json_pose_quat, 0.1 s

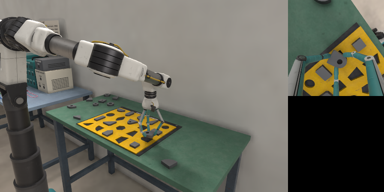R 446 -510 53, 0 0 -100, -32 95 0, 46, tips 0 -25 197, 27 16 199, -27 16 199. Base. Camera -311 -1096 572, 73 61 -31, 64 -77 0
{"arm": {"position": [0.446, -0.510, 0.053], "rotation": [0.001, -0.161, 0.987, -0.001], "gripper": 0.046, "thumb": [0.000, -0.025, 0.197], "index": [0.027, 0.016, 0.199], "middle": [-0.027, 0.016, 0.199]}, "base": [0.000, 0.000, 0.000]}

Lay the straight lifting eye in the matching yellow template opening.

{"arm": {"position": [0.445, -0.491, 0.047], "rotation": [-0.002, -0.018, 1.000, 0.004], "gripper": 0.031, "thumb": [0.000, -0.014, 0.194], "index": [-0.004, 0.007, 0.189], "middle": [0.004, 0.006, 0.189]}}
